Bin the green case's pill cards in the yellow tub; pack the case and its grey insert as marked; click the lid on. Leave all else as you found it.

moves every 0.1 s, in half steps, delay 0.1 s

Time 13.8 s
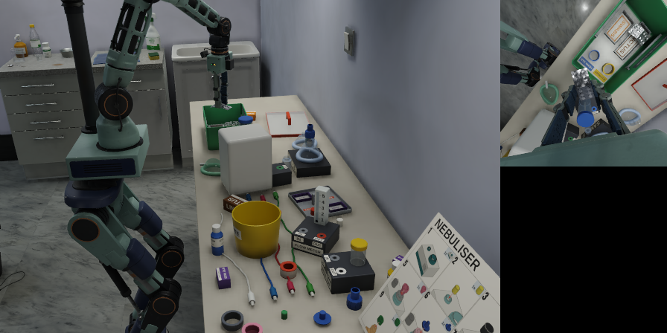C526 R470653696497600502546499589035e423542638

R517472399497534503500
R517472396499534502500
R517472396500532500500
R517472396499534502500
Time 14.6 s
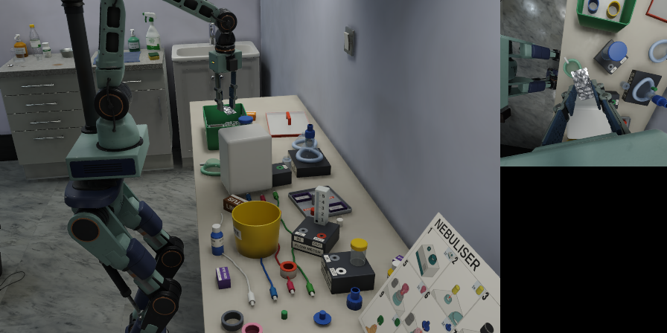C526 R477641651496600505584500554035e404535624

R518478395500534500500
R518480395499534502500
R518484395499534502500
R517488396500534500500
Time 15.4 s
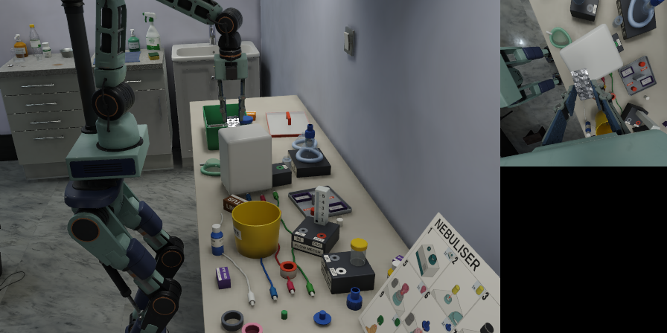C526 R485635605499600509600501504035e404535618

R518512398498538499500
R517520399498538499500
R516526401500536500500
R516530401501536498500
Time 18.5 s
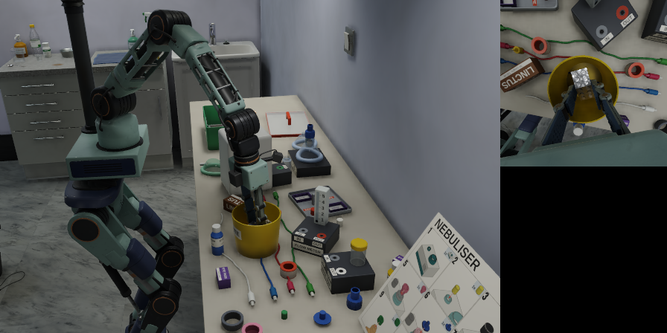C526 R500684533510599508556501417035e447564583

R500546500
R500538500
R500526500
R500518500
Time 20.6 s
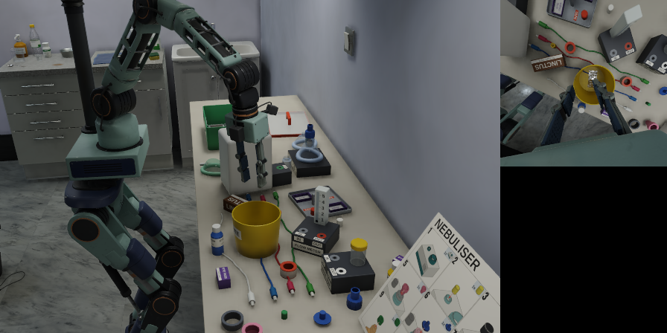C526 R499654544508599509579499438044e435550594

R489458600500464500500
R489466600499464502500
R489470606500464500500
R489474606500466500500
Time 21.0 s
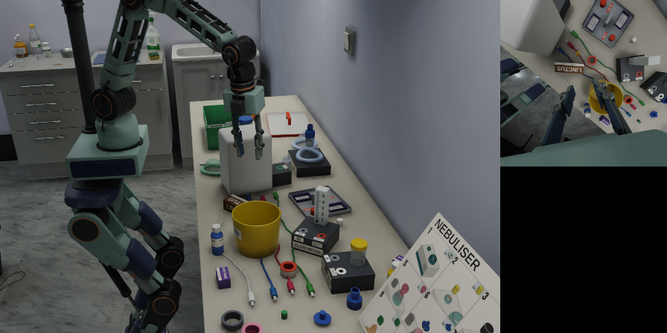C526 R497644566506599508593498463044e425542605

R489478606500466500500
R491480607500466500500
R490482609500466500500
R488484608498468499500
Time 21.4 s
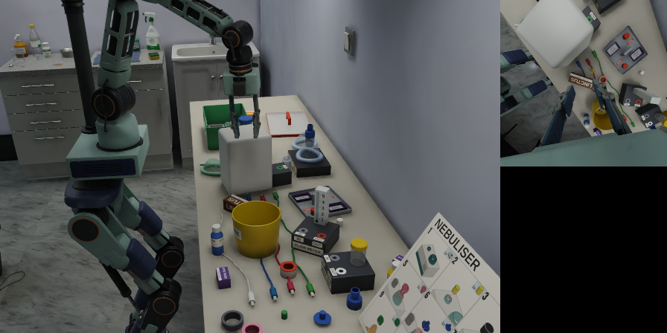C526 R495639589504600508599497488044e415538613

R488486608498468499500
R490488609501470498500
R490490609501470498500
R488490610500468500500
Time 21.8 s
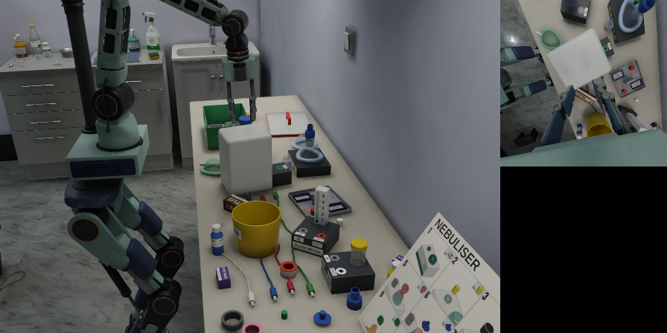C526 R492636613504600508599495512044e408536618

R488492610500468500500
R490492609501470498500
R489494606501470498500
R490498609501468498500
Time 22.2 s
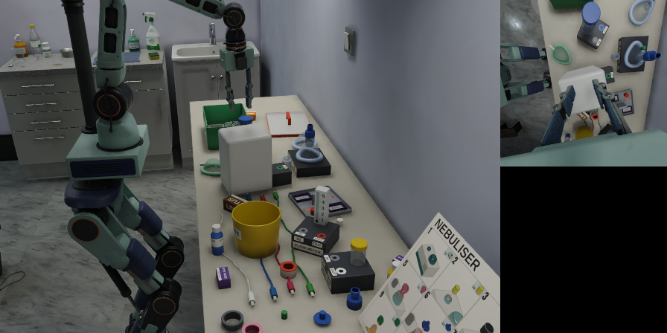C526 R489634637503600508593495536044e405536622

R490502612501468498500
R490502609501470498500
R488504610503468497500
R488508610503468497500
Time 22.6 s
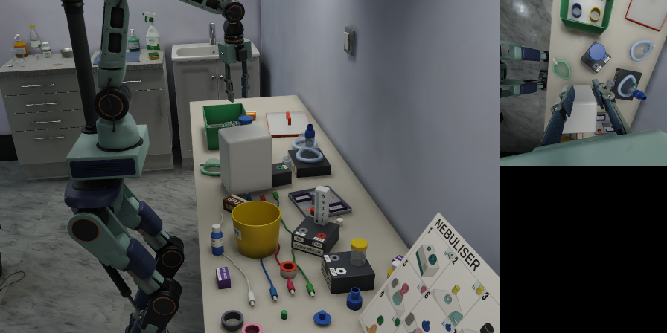C526 R487634661502600508582494557044e408536625

R490512609501468498500
R488514608501466498500
R489516606503466497500
R488520608503468497500
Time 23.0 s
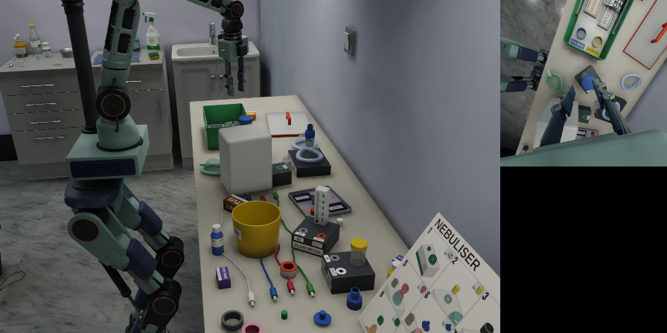C526 R485636685501600509565493576044e416538630

R488524608503468497500
R489528606503466497500
R489532603503466497500e552532544
R489536603503468497500
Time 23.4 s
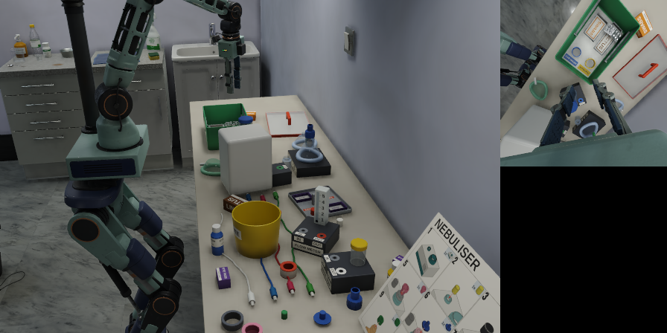C526 R482641708501600510544491589044e426544639

R490540602503468497500
R489544600503466497500
R490550596503466497500
R491554594504468498500
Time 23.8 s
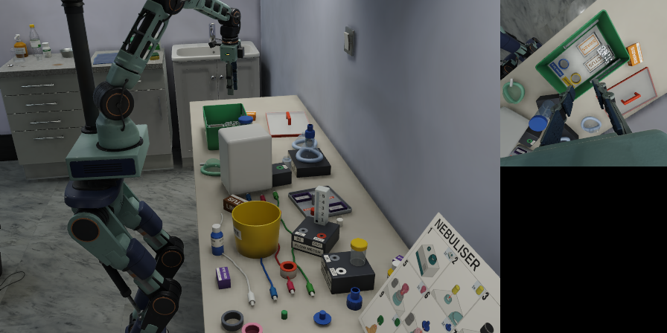C526 R480650730499599510520490598044e437553652

R492556590504468498500
R491558582503470497500
R493552567503474497500
R496546554504480498500
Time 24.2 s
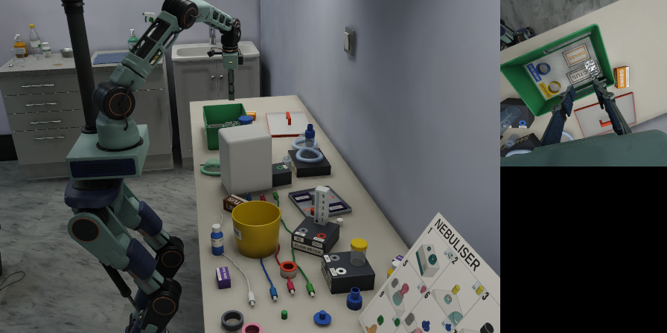C526 R478663750498599511495489599044e444567666

R499534538503486500500
R498522524501490498500
R498510512
R500502503
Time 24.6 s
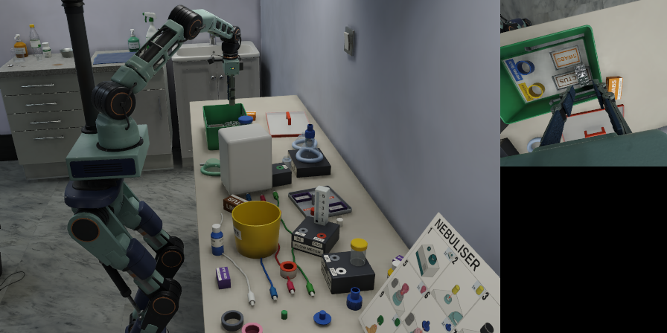C526 R477671759497599512483488598044e446576674

hold
hold
hold
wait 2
R502518501500498500500
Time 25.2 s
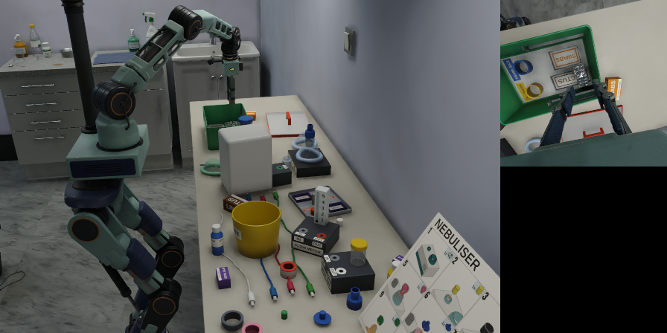C526 R477671760497599512483488598044e446576674

R503538503
R503556503
R502558501
R500548500
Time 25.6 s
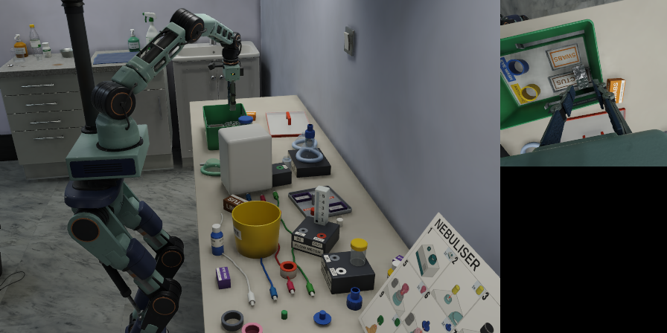C526 R477678760497599512482488598044e447579675

R500532500e513516500
R500514500e510510498
R500504500e503504500
hold
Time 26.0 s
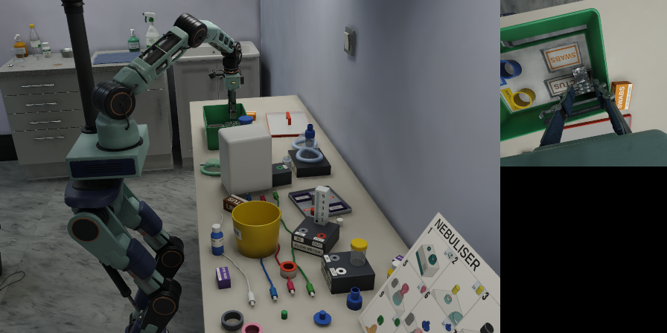C526 R477686760497599512482488598044e449583676

hold
hold
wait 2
R501516498500500503500
R503534500
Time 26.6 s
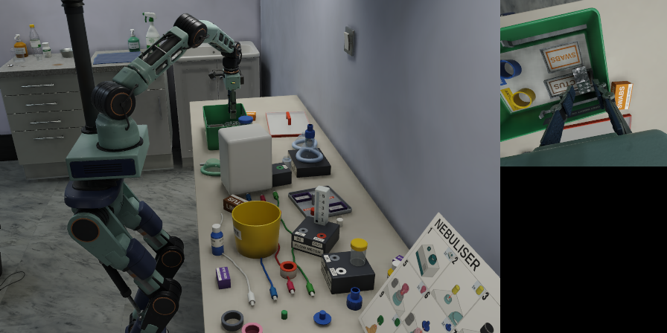C526 R477685760497599512482488598044e449583676

R503542500
R500536500
R498526499
R500518500
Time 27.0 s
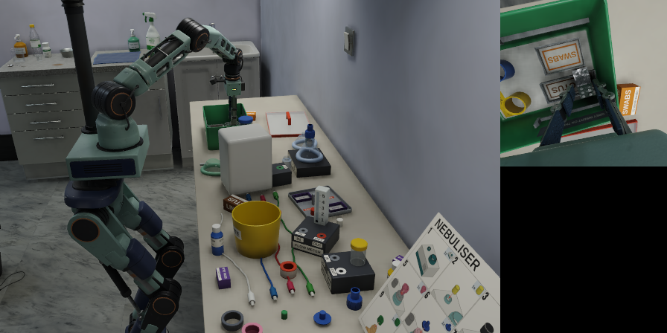C526 R477693760496599512482487598044e450587678

R500510500
hold
hold
R500498500500500500489
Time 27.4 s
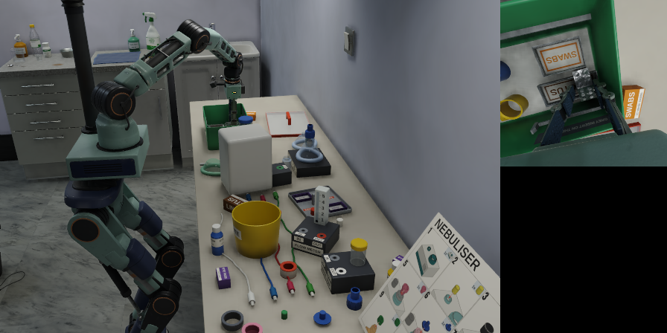C526 R477696760496599512482487598044e451588678

hold
hold
hold
R500498500
R500490500500500500495
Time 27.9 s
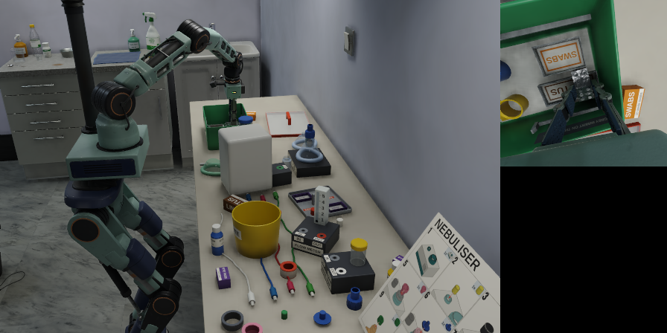C526 R477695760496599512482487598036e451588678

R498480499
R497468495
R495462491
R496464492
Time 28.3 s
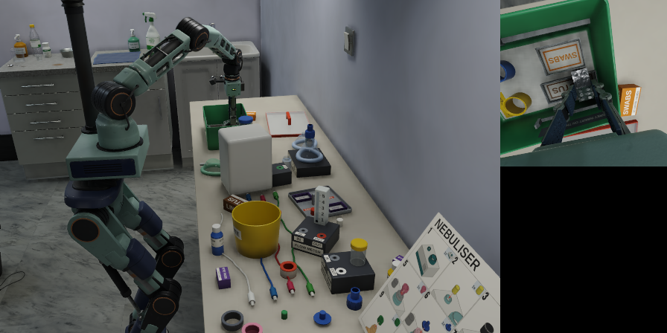C526 R477691759496599512482487598036e450585677

R497474495
R498486499
R500496500
hold
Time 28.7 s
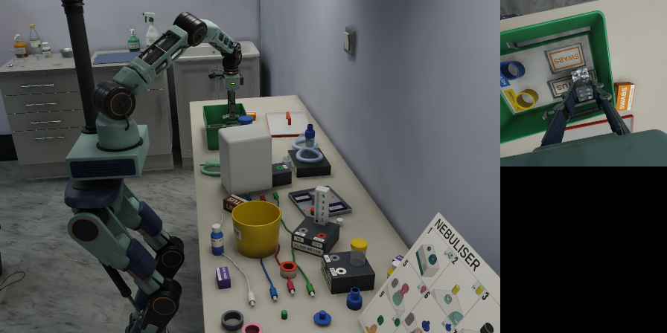C526 R476685758496599512482487598036e449581675

hold
hold
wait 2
R500480500
R500458497
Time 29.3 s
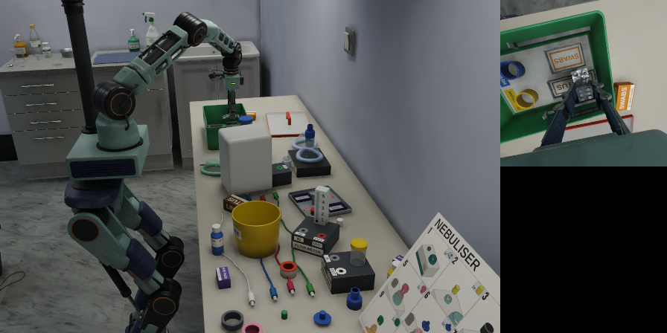C526 R476685758496599512482487598036e449581675

R501440490500502500500
R501436477499508502500
R506440450499518502500
R509454421497526500500
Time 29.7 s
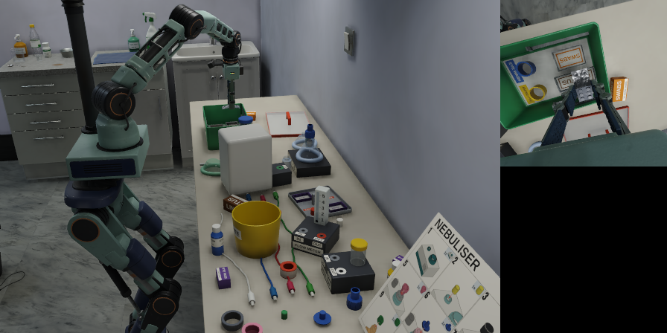C526 R477672755496599512487487598036e447575671

R512462405497530500500
R511462400497532503500
R511462397497534503500
R511464397497534503500e470448433
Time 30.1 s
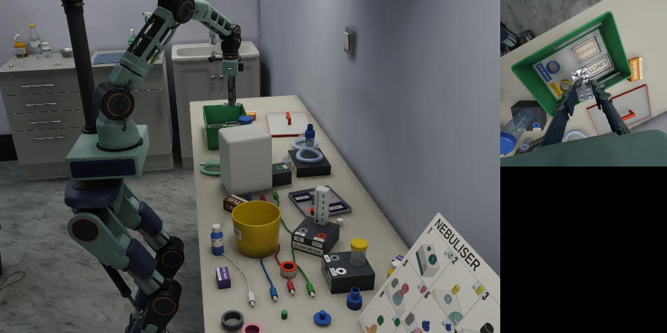C526 R479663734499599512510488599036e442560657

R511466397497534503500e467452436
R512466395497534503500e461456441
R512466395497534503500e457460446
R512468395497534503500
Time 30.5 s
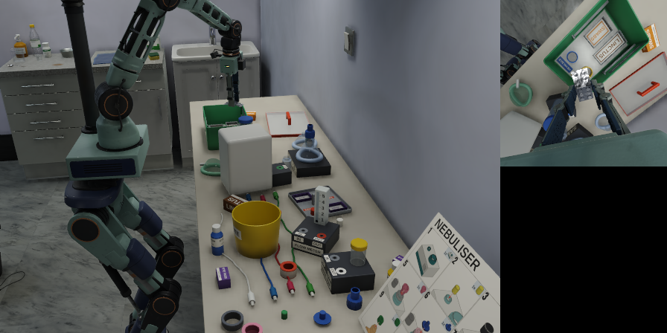C526 R482656711500599512536489593036e434548643

R512470395497534503500
R512470395497534503500
R512470392497534503500
R512470392497534503500
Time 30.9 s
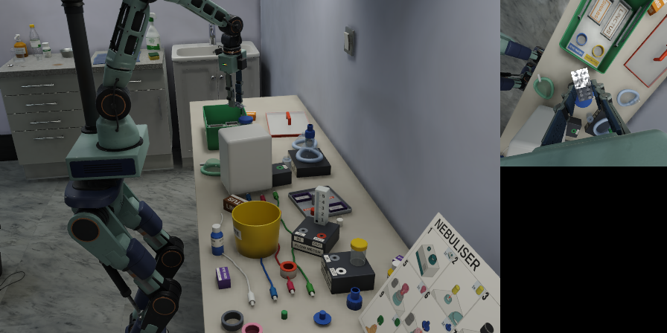C526 R484648685502599511562491578036e420540630

R512472395497534503500
R512474395497534503500
R511476394497534503500
R512476392499536502500
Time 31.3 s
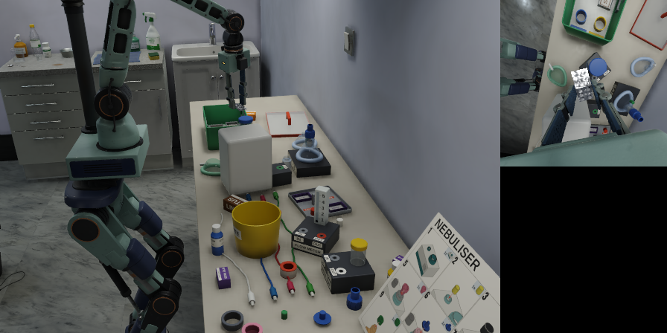C526 R487643664502600510578492562036e413537626

R510476391500534503500
R512476392500534503500
R513478391499534502500
R513482391499534502500
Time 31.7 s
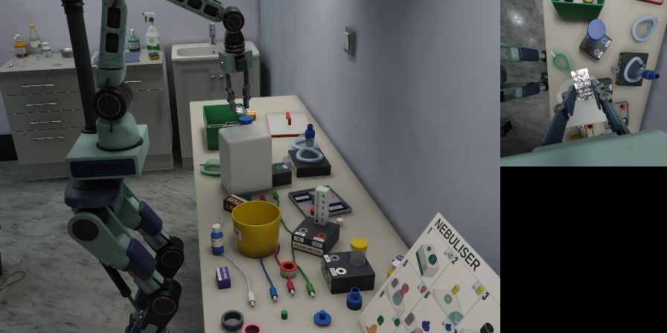C526 R489638641503599510592493539036e406536622

R510486391499536502500
R510490391500536503500
R512496392500536503500
R513500391499536502500
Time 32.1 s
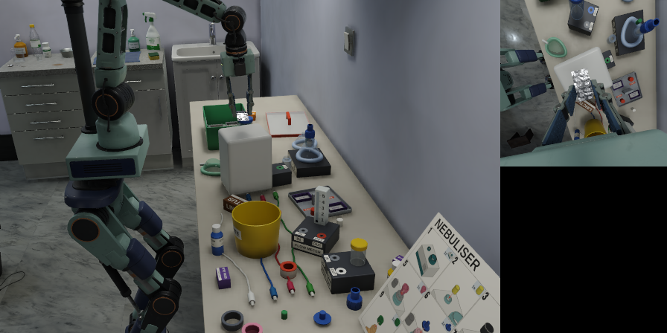C526 R491635617504599510599495513036e406536619

R512506390499538502500
R512510390500538503500
R512518392500538503500
R512524395500538500500
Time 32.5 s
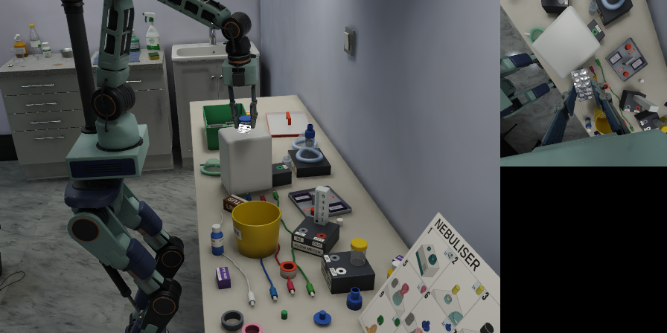C526 R494636593504599509599497484036e412537615

R512530398500538500500
R511534397500538500500
R512540398502538501500
R511546402503538500500e543526452
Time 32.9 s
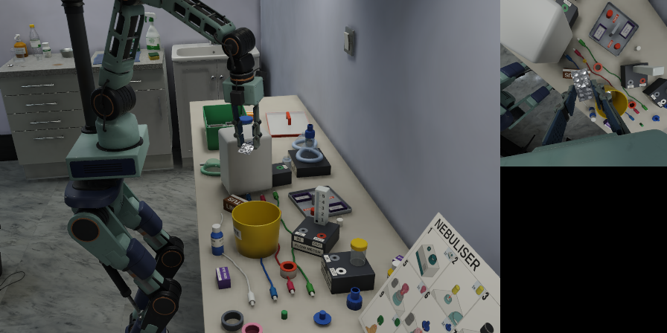C526 R497643570506599509590499456036e421541608

R510552404500536500500
R510556407500536500500
R511558412501536498500
R509560418501534498500
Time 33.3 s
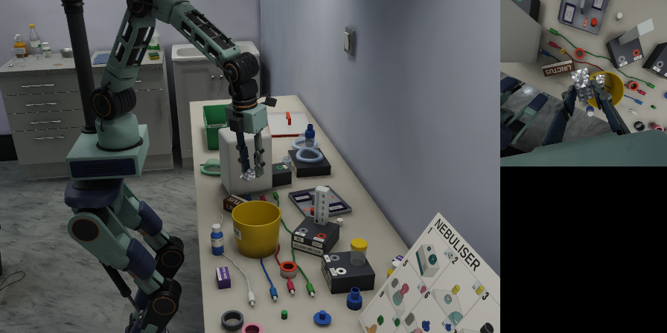C526 R499655549507599509574500433036e432548597

R507554430498528499500
R507548445498524499500
R505534463500518500500
R503522474500510500500
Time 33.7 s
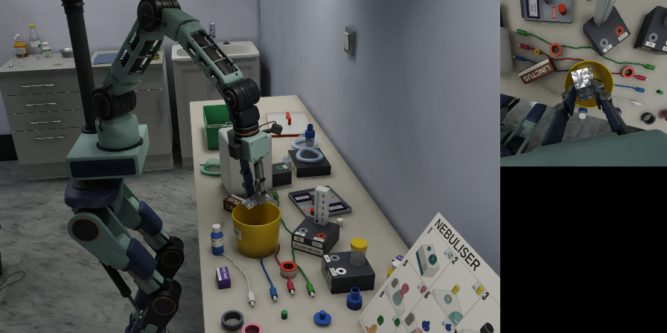C526 R500666535509599508559501419036e440556588

R502510488498504499500
R500504497498502499500
hold
hold
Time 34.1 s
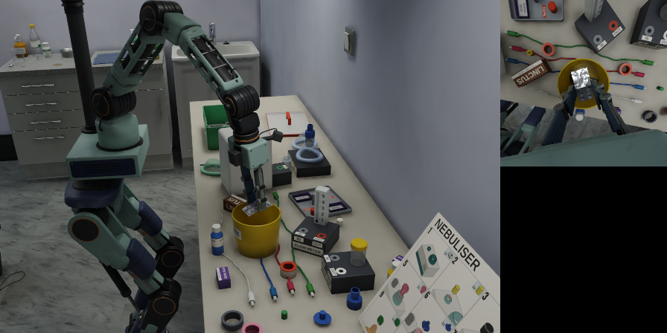C526 R501668533510599507556500417036e442558586

hold
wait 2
R499516502
R497536500502500501500
R498558499
